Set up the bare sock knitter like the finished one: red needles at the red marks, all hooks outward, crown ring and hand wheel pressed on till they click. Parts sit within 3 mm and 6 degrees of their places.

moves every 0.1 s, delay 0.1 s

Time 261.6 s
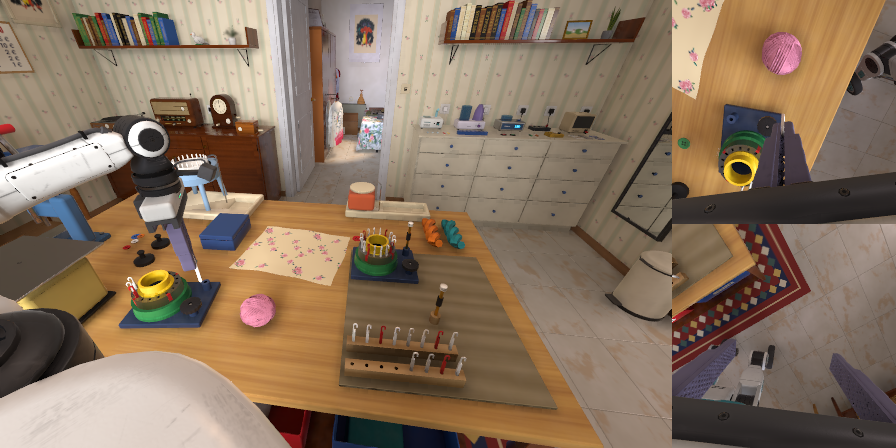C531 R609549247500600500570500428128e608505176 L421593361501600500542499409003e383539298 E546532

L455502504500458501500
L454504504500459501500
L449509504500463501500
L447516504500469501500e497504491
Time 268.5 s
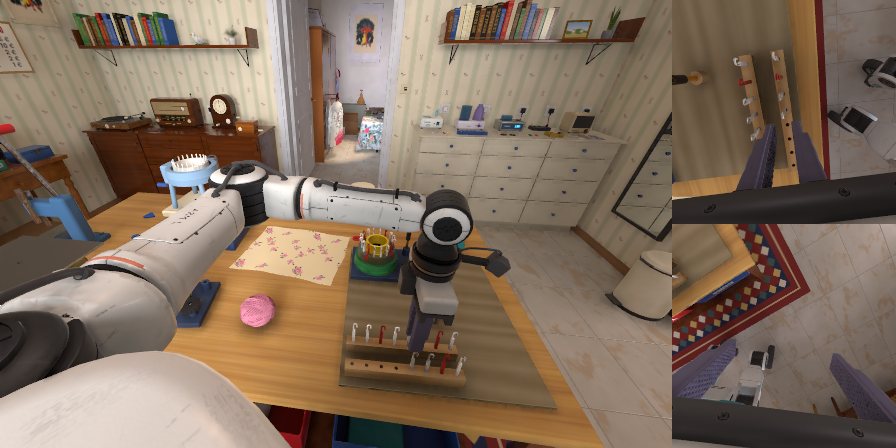C531 R609549247500600500570500428128e608505176 L539613329499600499490499401022e464544346 E546532

L505512499
hold
hold
hold
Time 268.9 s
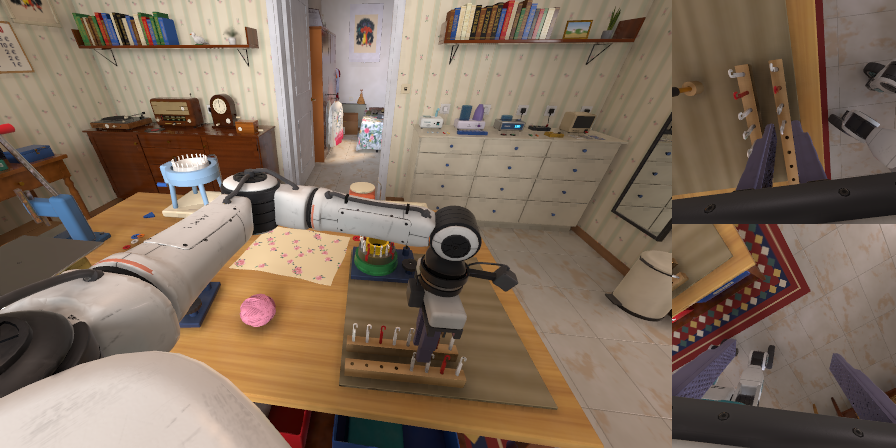C531 R609549247500600500570500428128e608505176 L541617328500600500490500400022e468547345 E546532

L499512500
L499523500
L500526500
L501522500
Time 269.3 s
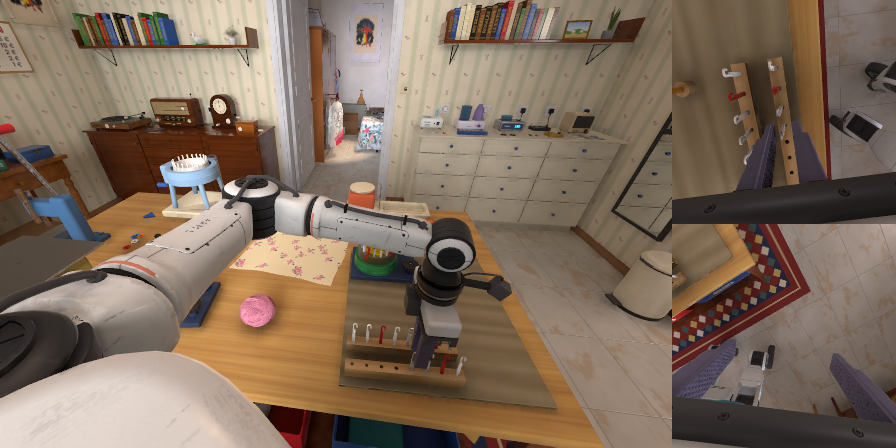C531 R609549247500600500570500428128e608505176 L541624328500600500490500400022e468549345 E546532

L500513499
hold
hold
L500500501500500500478
hold
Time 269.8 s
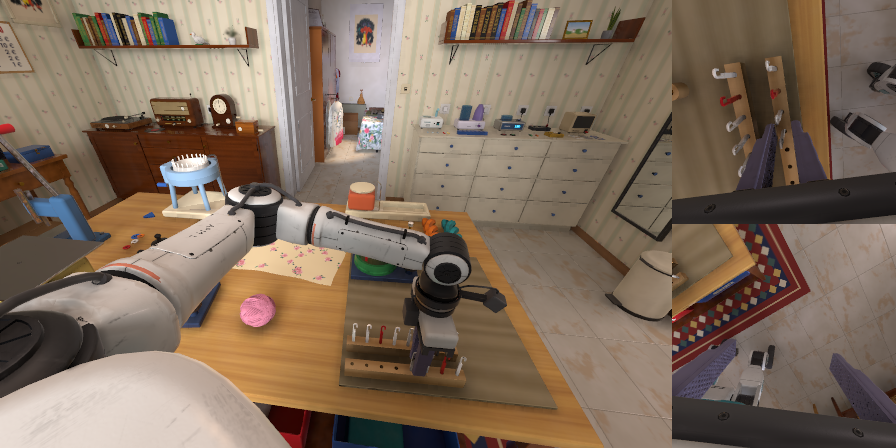C531 R609549247500600500570500428128e608505176 L541628328500600500490500400022e468552345 E546532

L500500500
hold
hold
hold
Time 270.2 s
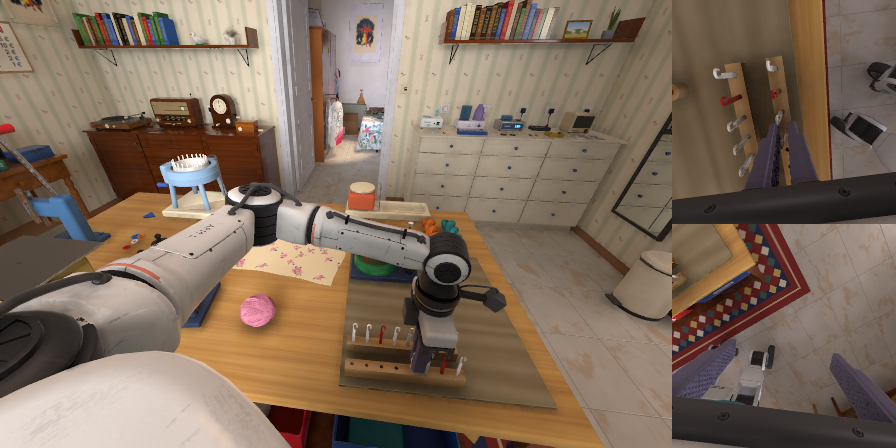C531 R609549247500600500570500428128e608505176 L541628328500600500490500400003e468552345 E546532

hold
hold
L500490500
L499478500
L497467501e495481503
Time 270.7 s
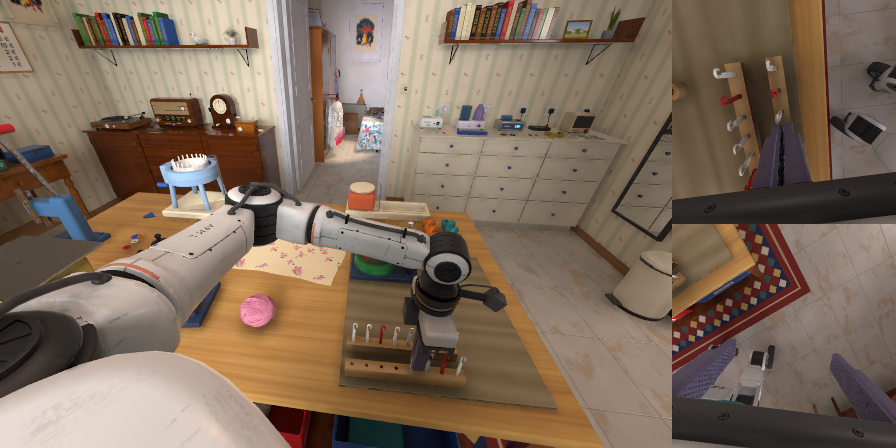C531 R609549247500600500570500428128e608505176 L541627328500600500490500400003e468551345 E546532

L491461504500501500500e491480503
L479460509500503500500e477481504
L465465513500506501500
L453471517500510501500
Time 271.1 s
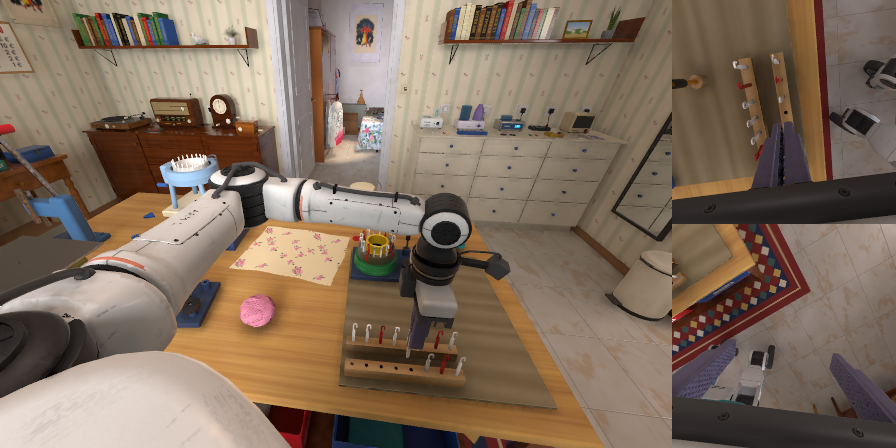C531 R609549247500600500570500428128e607505176 L536610330501600500488500401003e462543346 E546532

L446475521500513501500
L441481521500516501500
L439486521500517501500
L438489520500516501500
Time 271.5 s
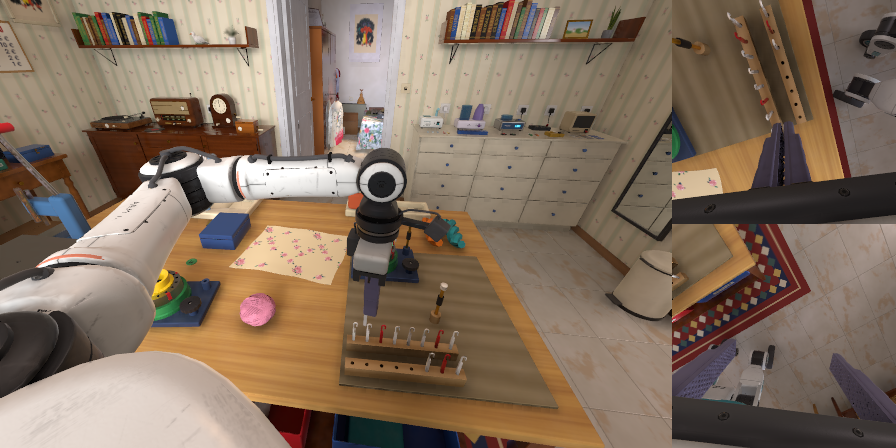C531 R609548247500600500570500428128e608505176 L513599339501600500470500405003e438539345 E546532

L437491519500516501500
L437492519500517501500
L437494518500517501500
L436496516500517501500
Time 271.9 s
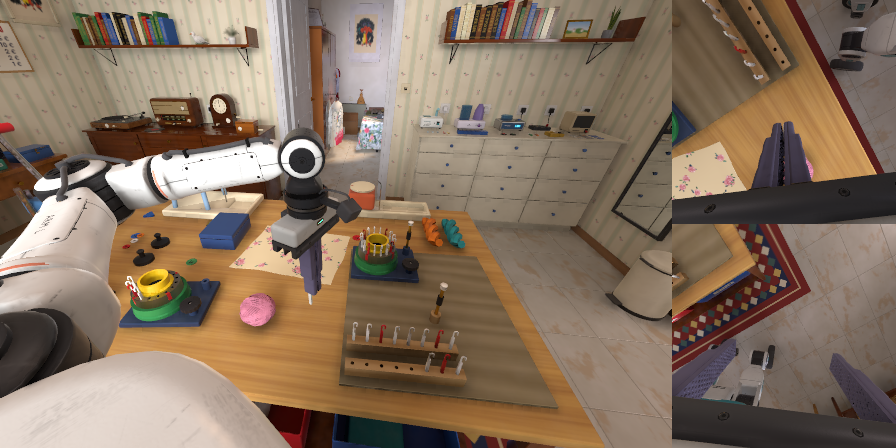C531 R609548247500600500570500428128e608505176 L486594347501600500447501415003e412539334 E546532

L436496516500517501500
L436496515500517501500
L436498514500517501500
Re501500500 L436499513501516501500e475505464
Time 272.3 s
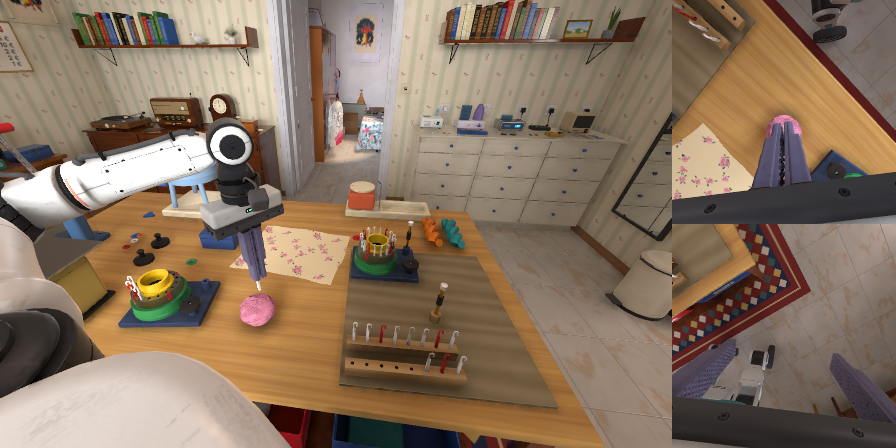C531 R609548247500600500570500428128e608505176 L458592354501600499427500432003e394540317 E546532

L436499512501517501500e480506466
L436500511500517501500e483498469
L435500510500517501500e486494471
L435501510501517501500
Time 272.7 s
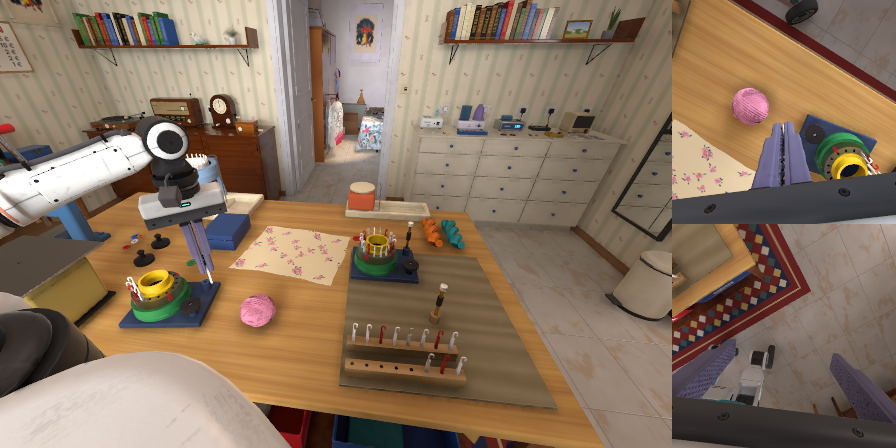C531 R609549247500600500570500428128e608505176 L429593359501600499413500452003e384541301 E546532

L435504509501516501500
L437510507500513501500
L442516506500510501500
L457526505500507501500
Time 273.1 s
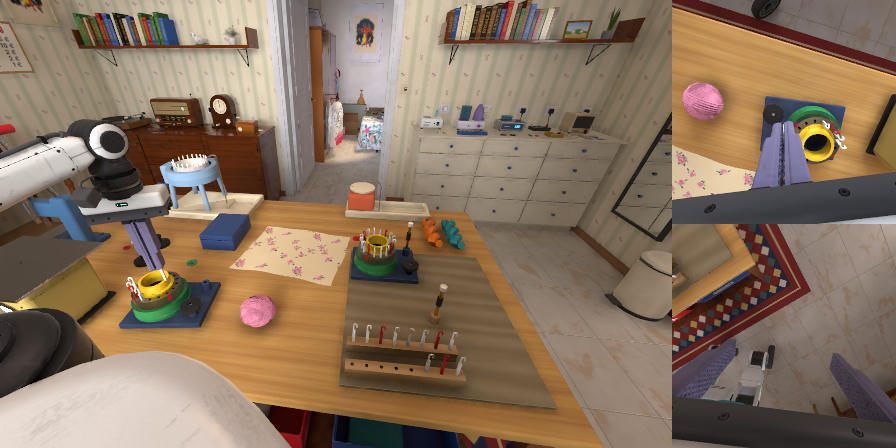C531 R609549247500600500570500428128e608506176 L401595363501600500404501473003e381540292 E546532

Re500501500 L474533503e499507496
L489530502
L497522501
L500512500
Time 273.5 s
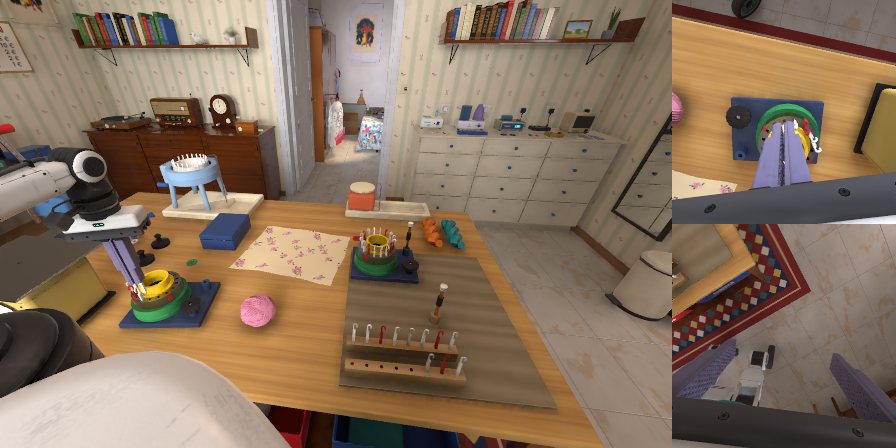C531 R609549247500600500570500428128e608506176 L387607364500600499402500478003e380542290 E546532

hold
L501500500
hold
hold
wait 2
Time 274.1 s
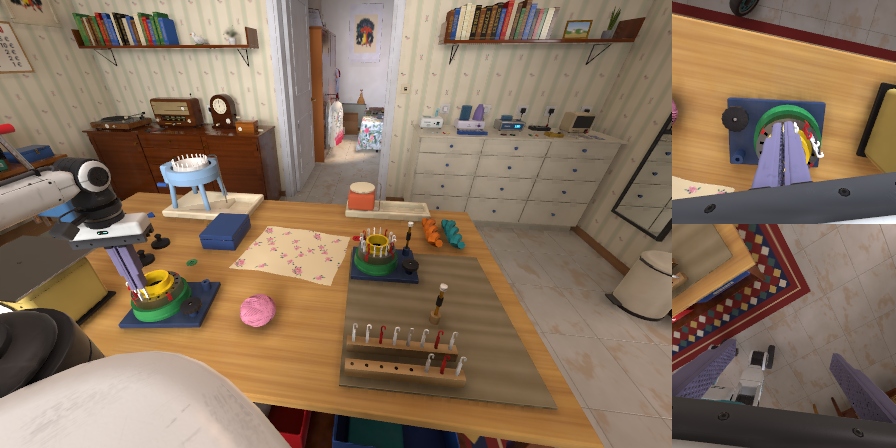C531 R609549247500600500570500428128e608506176 L387610364500600500402500478003e380542290 E546532

L501501500
L501503500
L500505501
L500506501
L500506500
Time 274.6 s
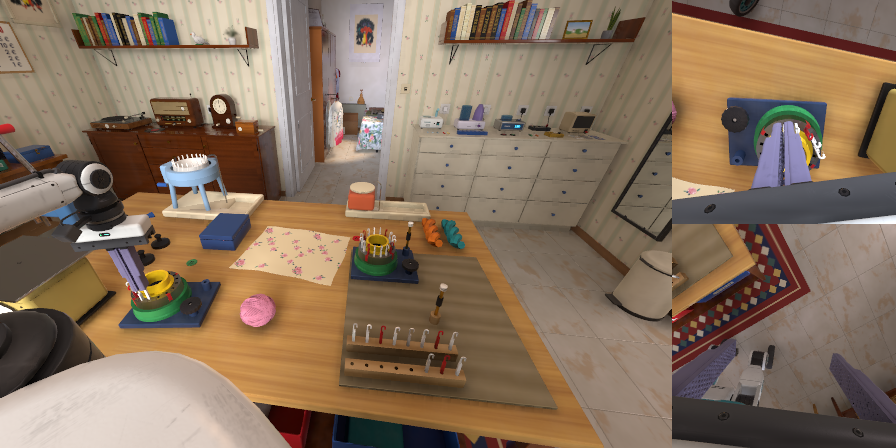C531 R609549247500600500570500428128e608506176 L388612364500600500402500478003e380542290 E546532

L500505499
L500505500
L500506500
L500506500
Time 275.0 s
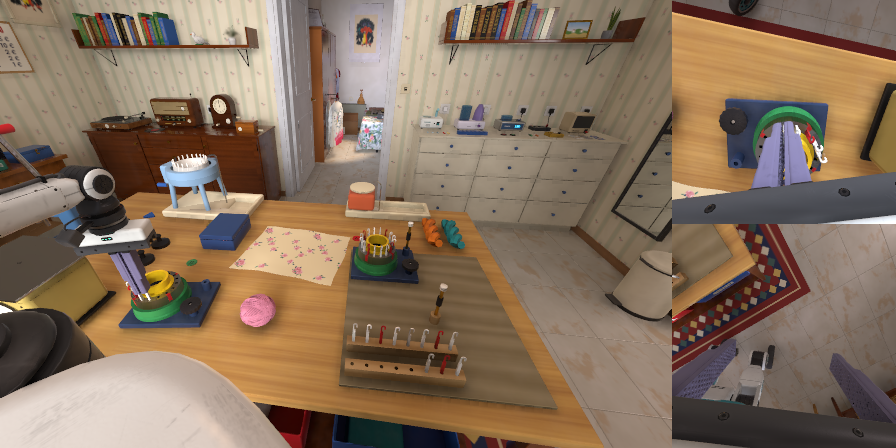C531 R609549247500600500570500428128e608506176 L388614364500600500402500478003e380543290 E546532

L500505500
L500505500
L500506500
L500506500
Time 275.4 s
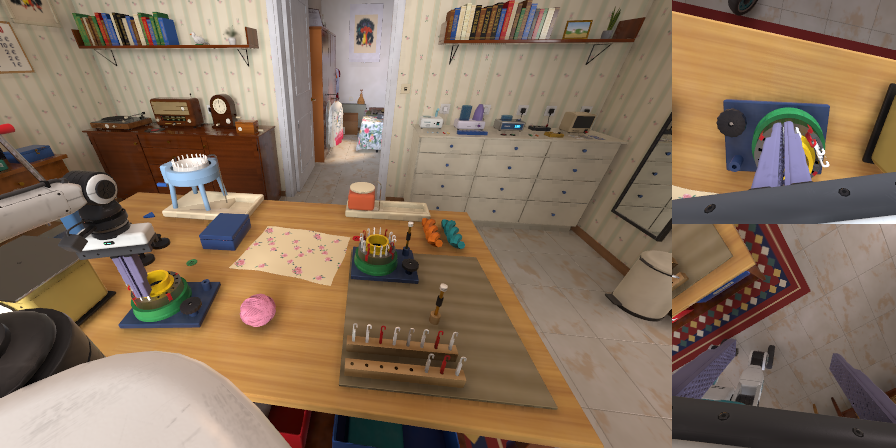C531 R609549247500600500570500428128e608506176 L388617364500600500402500478003e380543290 E546532

L500506500
L500505500
L500505500
L500506500
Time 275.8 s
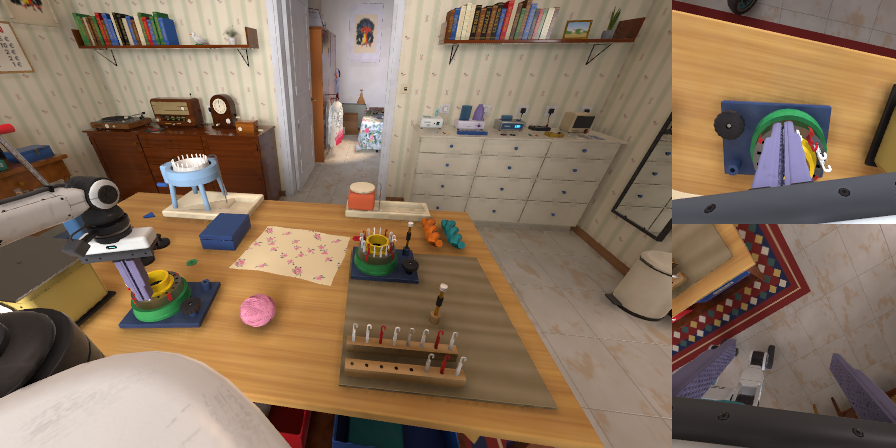C531 R609549247500600500570500428128e608506176 L388619364500600500402500478003e380543290 E546532

L500506500
L500505500
hold
hold
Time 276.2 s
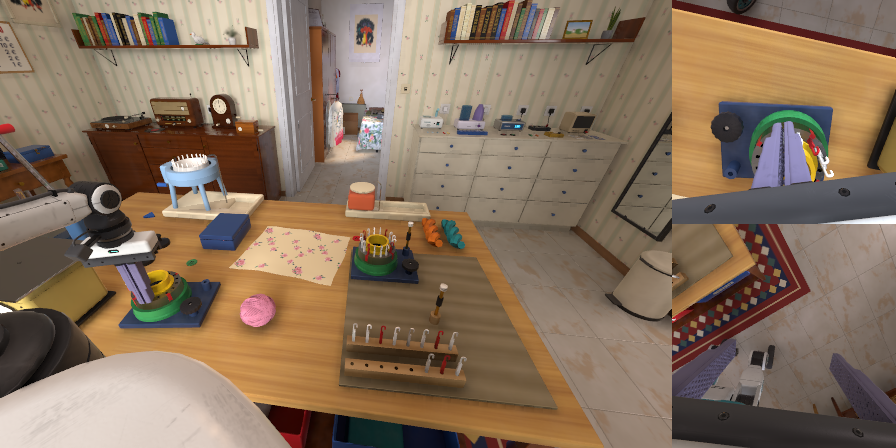C531 R609549247500600500570500428128e608506176 L387622364500600500402500478003e380544291 E546532

L500500500500500500510
L500500500500500500505
hold
L500496500
L500488500e500502499
L500480500
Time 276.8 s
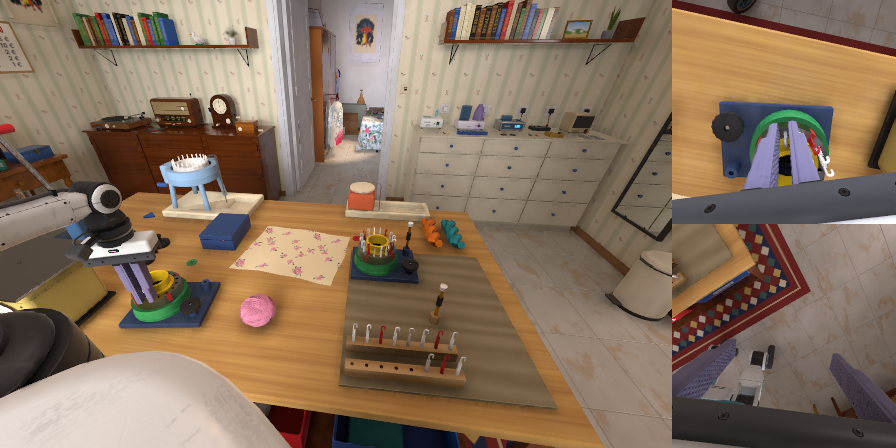C531 R609549247500600500570500428128e608506176 L388621364500600500402500478013e380544291 E546532

L500474500
L506474499500500500500
L517477498500500500516
L532481496500497500500
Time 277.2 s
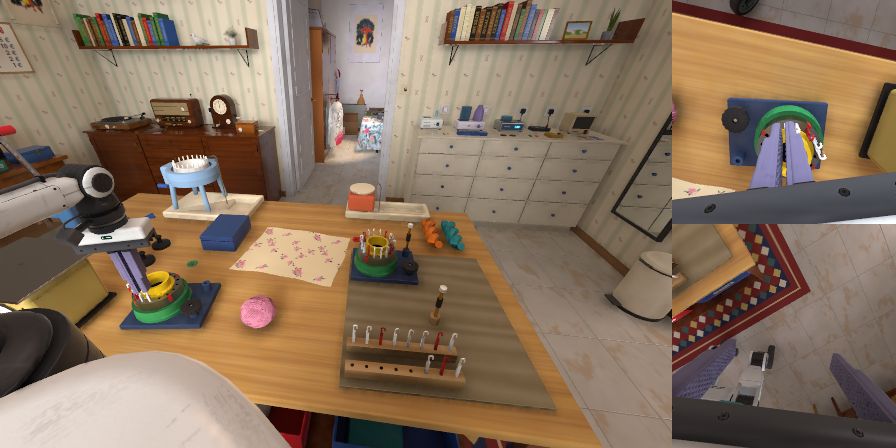C531 R609550247500600500570500428128e608506176 L389612364500600500402500478006e380544290 E546532

L547485495500494500500
L556489493500491500500e503501511
L560493492499488500500e505503516
L562495491499485499500
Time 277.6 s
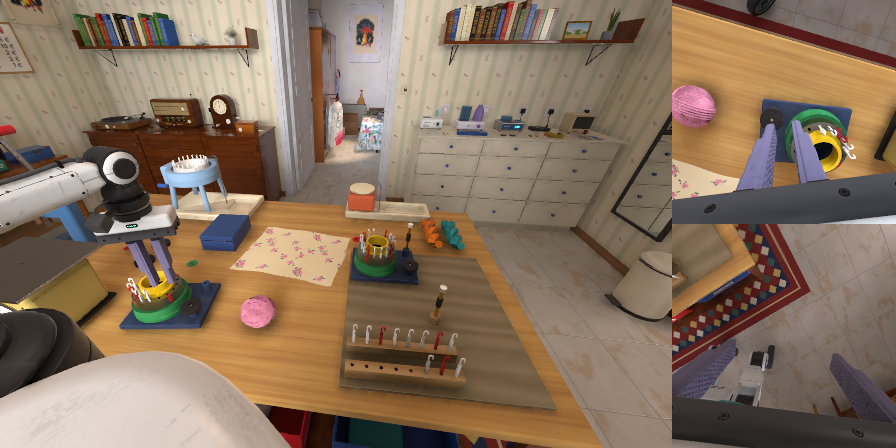C531 R609550247500600500570500428128e608506176 L407604362500600501404500470022e381542292 E546532

L562495491500484499500
L561497489500484499500
L562498489500484499500
L562498489500483499500
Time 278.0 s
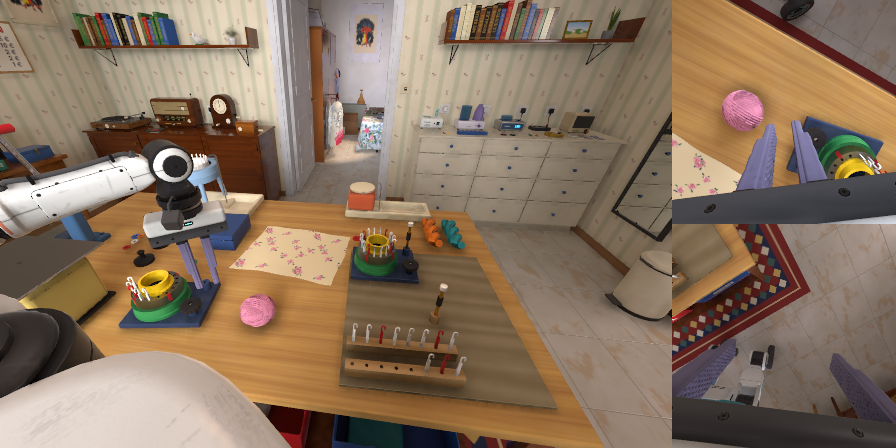C531 R609549248500600500570500428128e608505176 L435602358499600500414500450022e385541302 E546532

L561499488499483499500
L561500487499484499500
L561500487500484499500
L561500486500483499500
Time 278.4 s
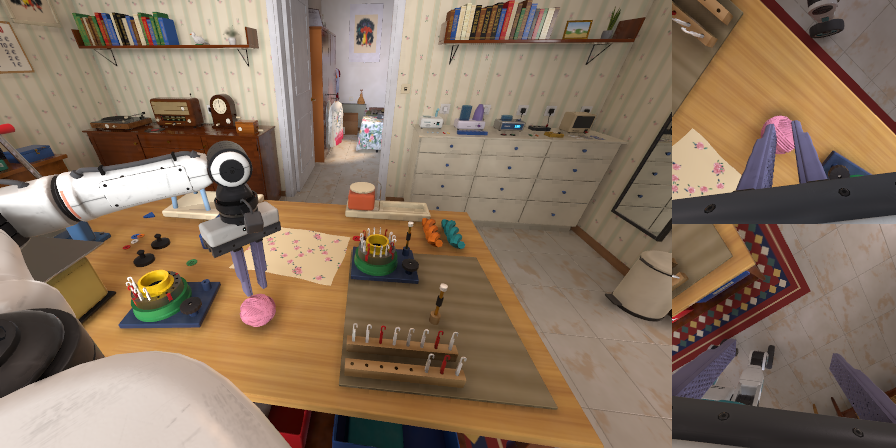C531 R609549247500600500570500428128e608506176 L462601352500600500429500430022e395540319 E546532

L561500485500483500500
Re500500499 L561501485500484500500e549498535
L561502485500484499500
L560502484500483499500
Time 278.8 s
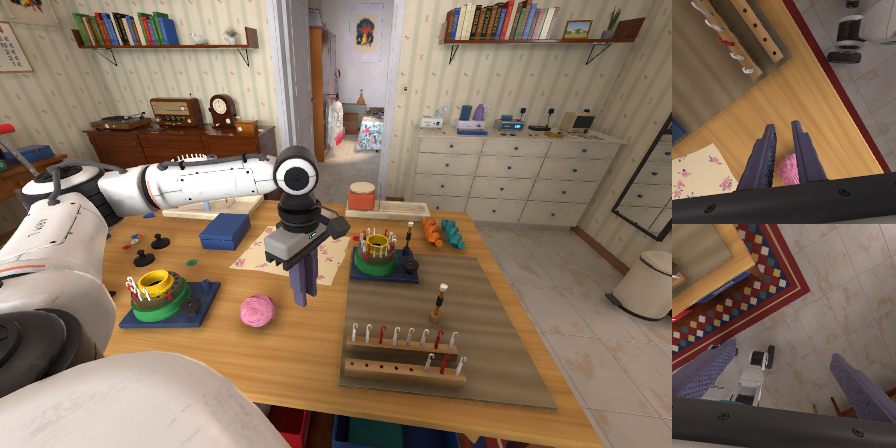C531 R609549247500600500570500428128e608505176 L489602346499600500448499415022e415540336 E546532

L559504483500484499500
L560506483500484499500
L560508481500484499500
L559510481500485499500e559502506
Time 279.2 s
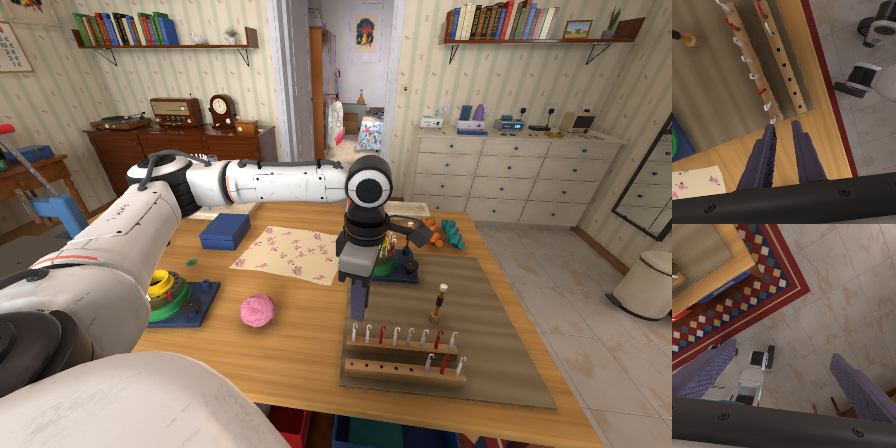C531 R609549247500600500570500428128e608505176 L515603339499600500470500405022e441540345 E546532

L558513481500488499500e557501500
L551517483500492499500
L542521486500495499500
L529522491
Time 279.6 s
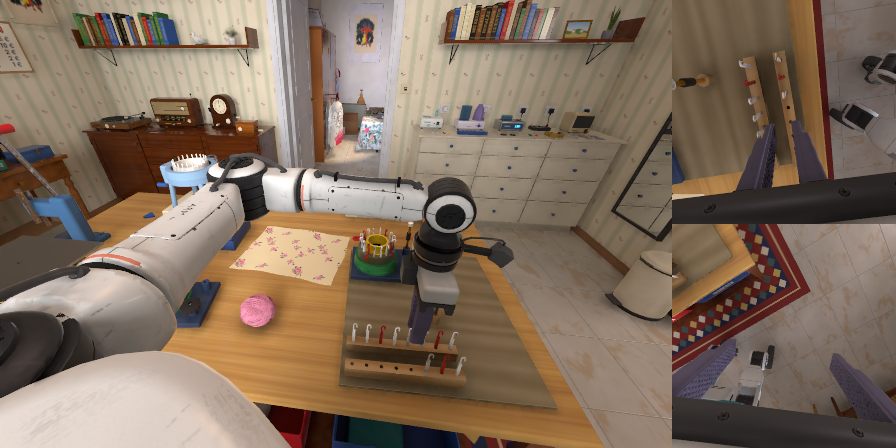C531 R609549247500600500570500428128e608505176 L540609330499600500488500401022e467542346 E546532

L515520495
L505513498
L501505500
hold
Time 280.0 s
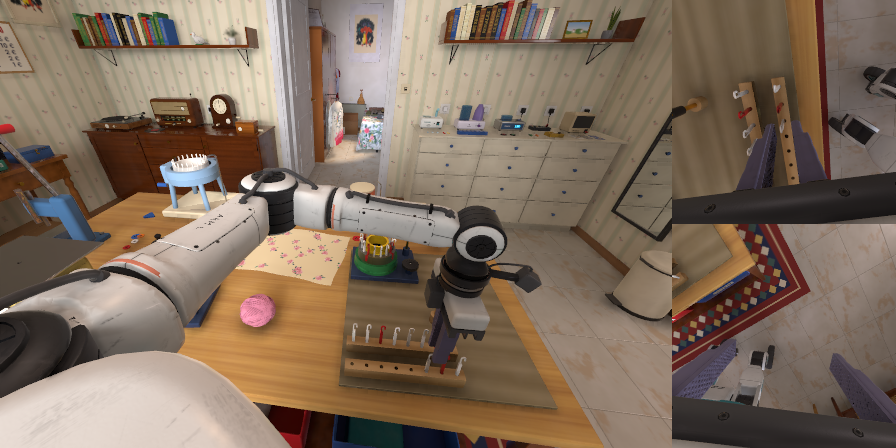C531 R609549247500600500570500428128e608505176 L548617327499600500490500400022e475546344 E546532

hold
L500502500
L500512500
L500522500
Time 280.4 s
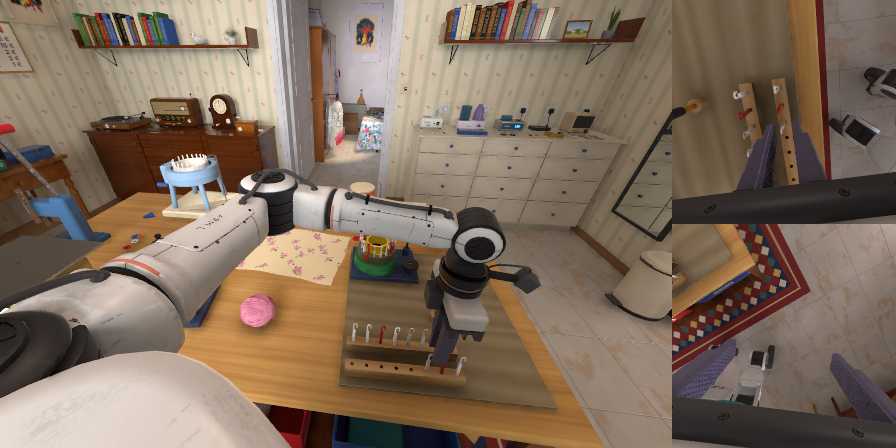C531 R609549247500600500570500428128e608506176 L548618328500600500490500400022e475546344 E546532

L500525500
L500522500
L500513500
L500504500
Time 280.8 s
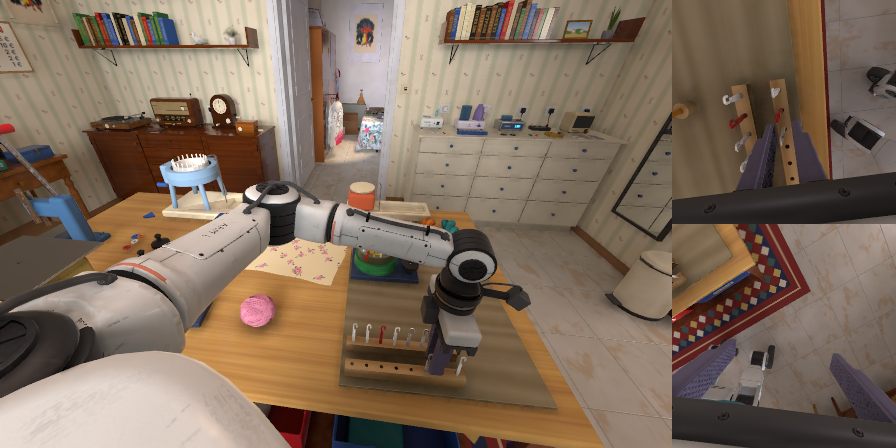C531 R609549247500600500570500428128e608505176 L548627327500600500490500401022e475551343 E546532

hold
L500500500500500500478
hold
hold
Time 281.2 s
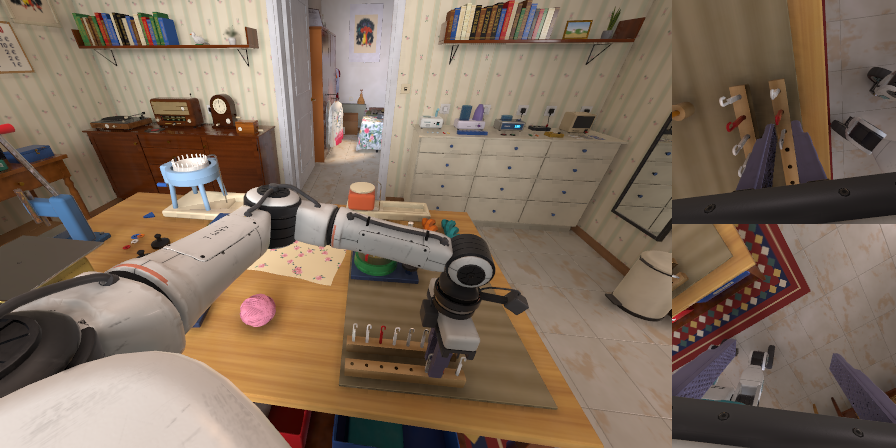C531 R609549247500600500570500428128e608505176 L548628327500600500490500401020e475551343 E546532

hold
hold
hold
L500490500
L500480500e498488502
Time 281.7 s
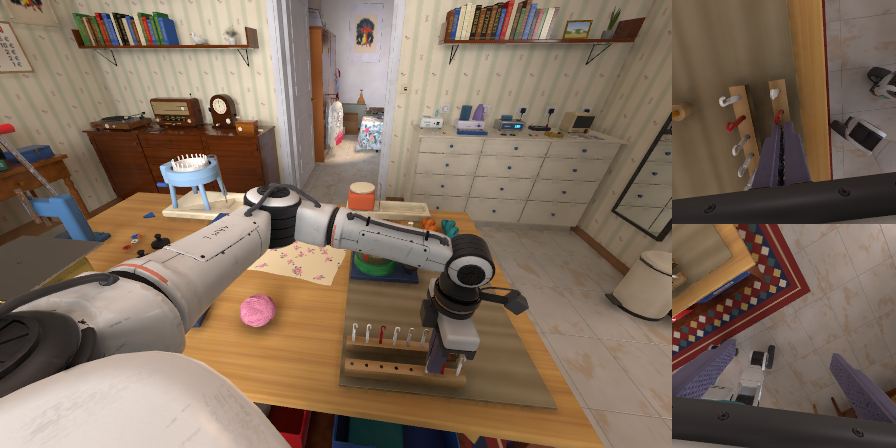C531 R609549247500600500570500428128e608505176 L548628327500600500490500401003e475551343 E546532

L497469501e496481503
L493463502
L483462506500501500500
L471466510500503500500
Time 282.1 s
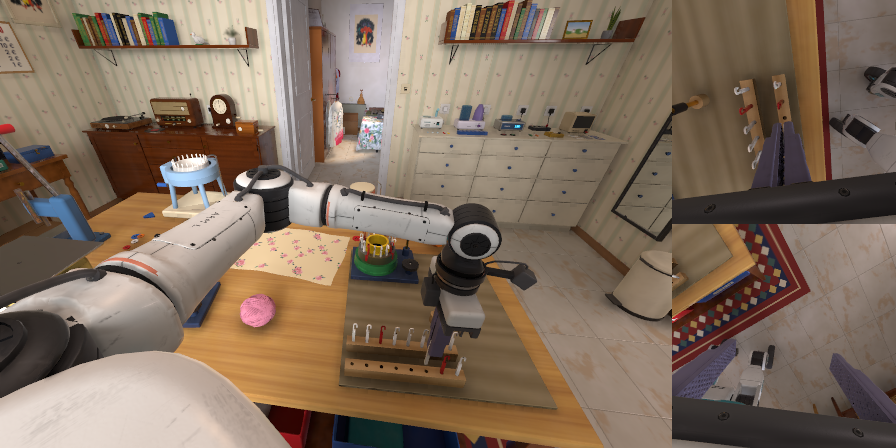C531 R609549247500600500570500428128e608505176 L546614328500600500490500401003e473545344 E546532

L458471514500506500500
L449475517500508501500
L444480518499509501500
L443484518499510501500
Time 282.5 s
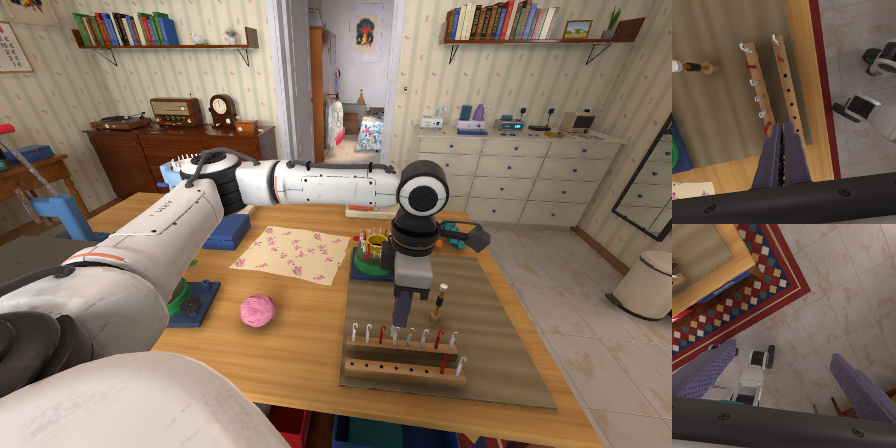C531 R609549247500600500570500428128e608506176 L527601335501600500480501402003e455540347 E546532

L442488518500511501500
L440490518500511501500
L440492518500511501500
L440493517500511501500
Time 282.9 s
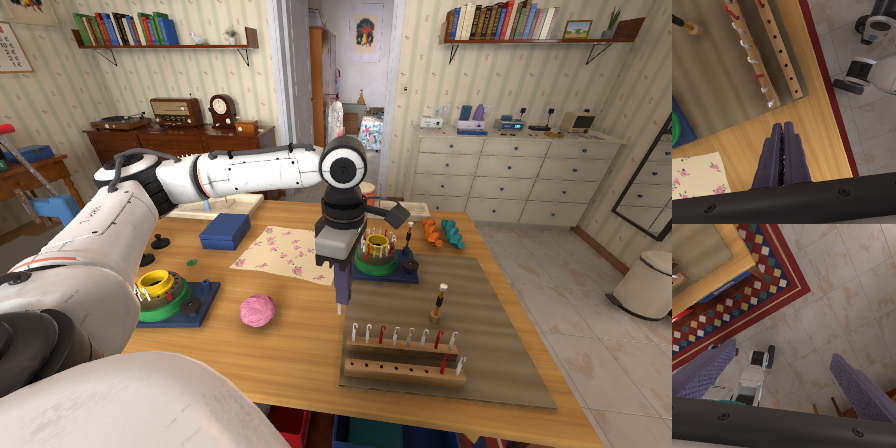C531 R609549247500600500570500428128e608506176 L501596343501600500465500406003e429539342 E546532

L440495516500510501500
L440496516500510501500
L440496516500511501500
L440497516500511501500
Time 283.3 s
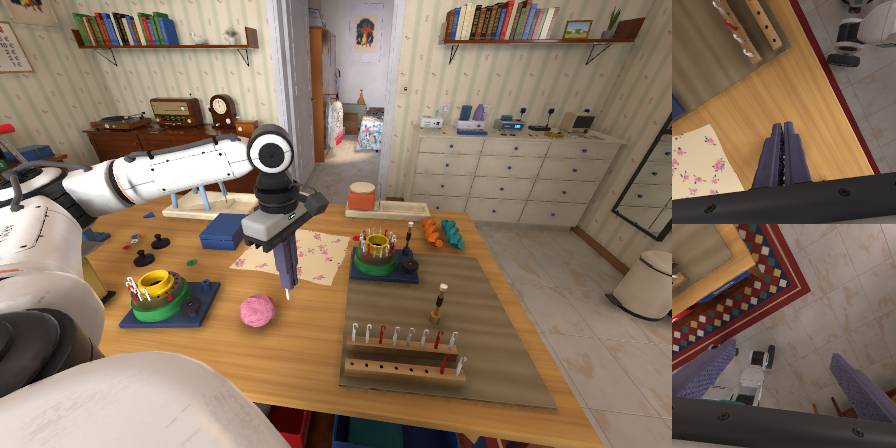C531 R609549247500600500570500428128e608506176 L474594350501600500450500413003e406540329 E546532

Re500500500 L439498515500511501500e468506464
L439498514501511501500e473508465
L440499514501511501500e477507466
L439500513500511501500
